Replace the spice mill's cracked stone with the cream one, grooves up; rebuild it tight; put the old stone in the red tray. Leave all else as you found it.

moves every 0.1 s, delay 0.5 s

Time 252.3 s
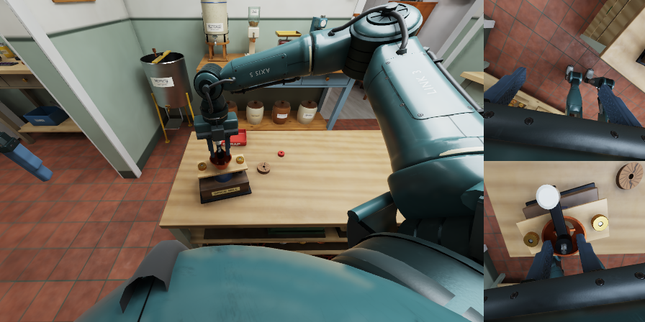C546 R480589343500600500598500519036e551514329 L391560293500600500592500539110e367518222 E477546

R544520532500482500500
R543521531500483499500
R542521530500483499500
R542521530500483500500
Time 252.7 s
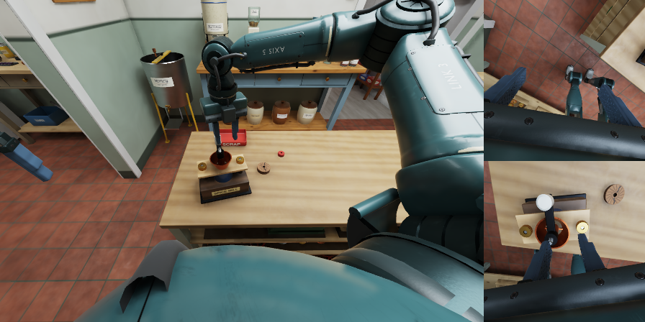C546 R488577348500600501592500540041e559512328 L391560293500600500592500539110e367518222 E477546

R542521531501483500500
R542522531501483500500
R542523530500482500500
R539527528500482500500e506513499
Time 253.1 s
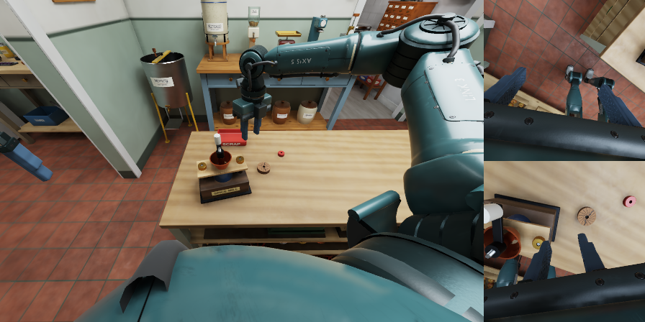C546 R507585362500600500577500563041e572519326 L391560293500600500592500539110e366518222 E477546

R536533526501481500500e502514501
R528541520501480499500
R520545514500481499500
R511538508500486500500
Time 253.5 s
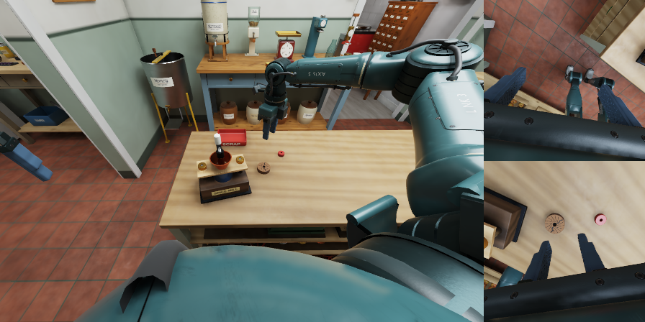C546 R525594375500600500559500581041e580526325 L391560293500600500592500539110e366518222 E477546

R504526503501491500500
R500513501501495500500
hold
hold
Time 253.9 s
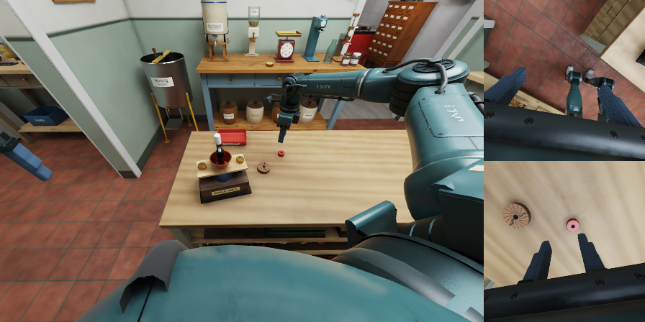C546 R541608385500600500535500594041e581533325 L391560293500600500592500539110e366518222 E477546

hold
R500509499
R500519499
R500523500
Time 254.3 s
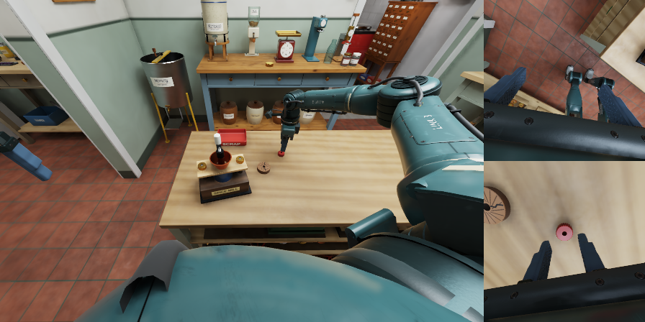C546 R544620387500600500520500598041e579539327 L391560293500600500592500539110e367518222 E477546

R500521501
R500514500
R500506500
R500501500
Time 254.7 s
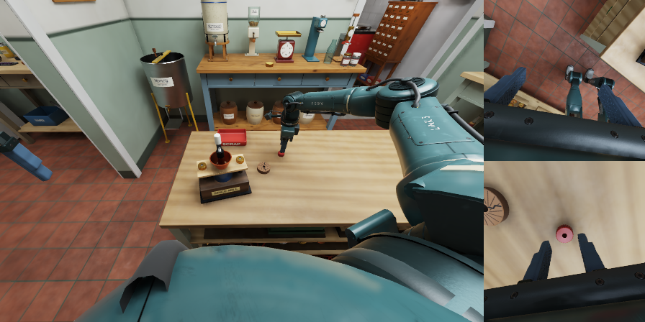C546 R544623387500600500520500598041e578539327 L391560293500600500592500539110e367518222 E477546

hold
R500500500500500500477
R500500500
hold
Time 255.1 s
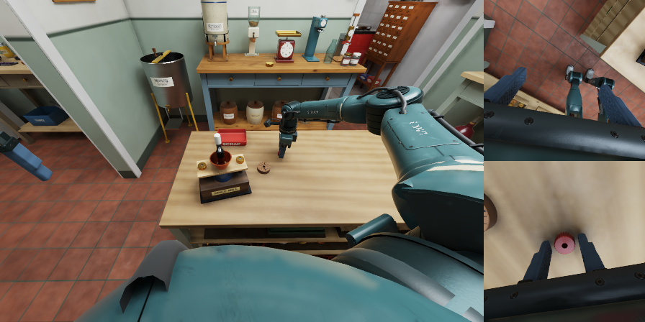C546 R544630387500600500520500598041e576544328 L391560293500600500592500539110e367518222 E477546

hold
hold
hold
hold
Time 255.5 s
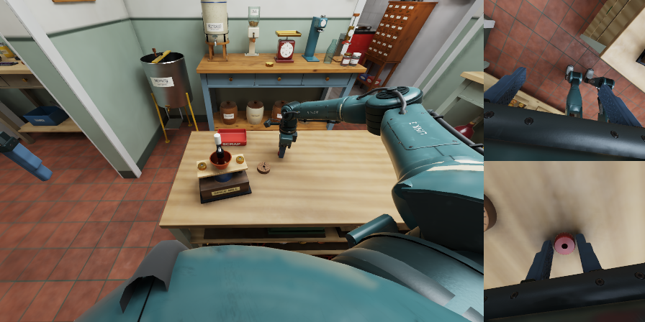C546 R544631387500600500520500598032e576544328 L391560293500600500592500539110e367518222 E477546

hold
R500501500
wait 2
R500493499500498500500
R497483497500493500500
R487472491500478500500
R476467484500462500500e505481497
R470466479500455500500e504481498
R466467475500454500500e501482499
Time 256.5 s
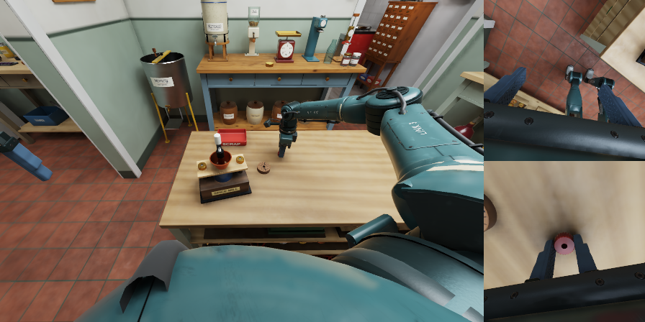C546 R544631387500600500520500598029e576544328 L391560293500600500592500539110e367518222 E477546

R464468474500454500500
R464468474500454499500
R463468474499454499500
R464469474499454500500
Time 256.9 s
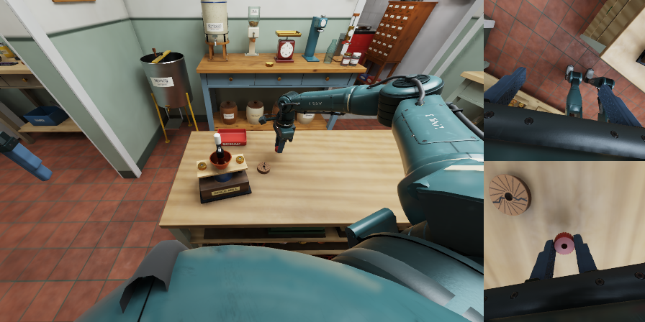C546 R537618382500600501480499598029e579538327 L391560293500600500592500539110e367518222 E477546

R464469474499454500500
R464469475500454500500e482484504
R463469474500454500500
R463468474500453500500
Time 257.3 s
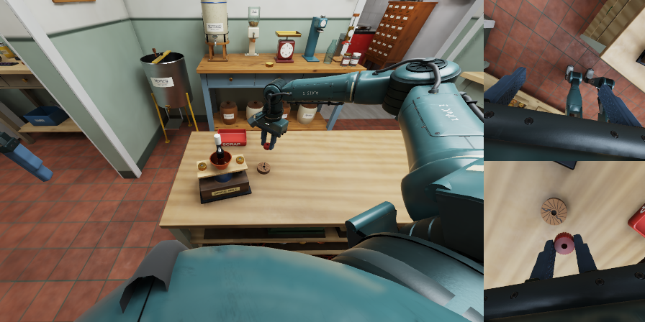C546 R521605371500600501422500563029e579532326 L391560293500600500592500539110e367518222 E477546

R464469474500454500500
R465470475500455500500
R465470475499456500500e473486502
R467472477500459500500e473486501
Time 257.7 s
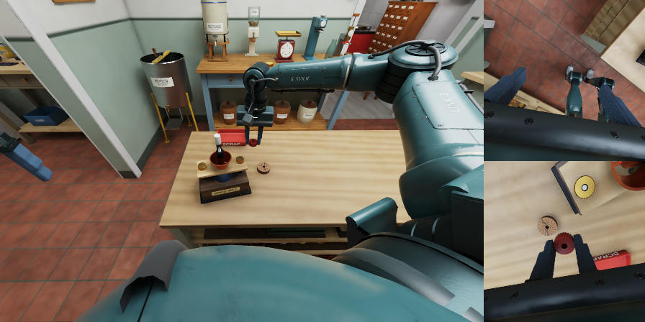C546 R505591361500600500400500498029e573526328 L390560293500600500592500539110e366518222 E477546

R476479483500469500500e479490500
R485486489500479500500
R493494495500490500500
hold
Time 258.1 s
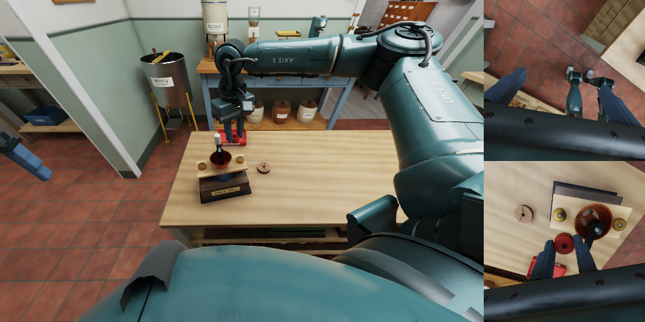C546 R489577350500600500424500435029e563520329 L391560293500600500592500539110e366518222 E477546

R500500500
hold
R500501500500500500500
R500509501500498500500
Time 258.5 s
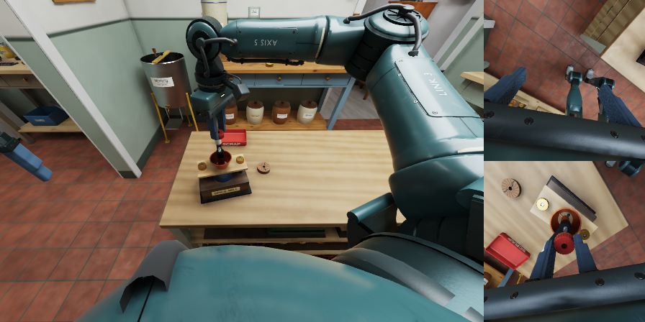C546 R480569343500600500456500410029e554516330 L391560293500600500592500539110e367518222 E477546

R500518501500495500500
R500524501500494500500
R500526500500493500500
R501522500
R500516500500502501500
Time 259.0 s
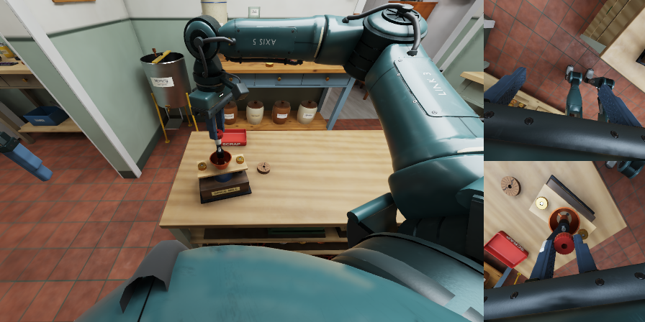C546 R480570343500600500457500410029e553516330 L391560293500600500592500539110e367518222 E477546

R500509500500523501500
R500503500500544500500e499495499
R500502500499554500500
R500502500499557500500
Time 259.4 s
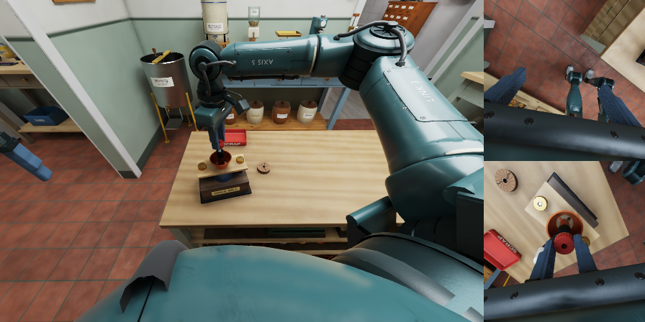C546 R480580343500600500466500406029e553520331 L391560293500600500592500539110e367518222 E477546

R500502500499557500500e498492498
R500502500499557500500
R500502500499556500500
R500502500500557500500
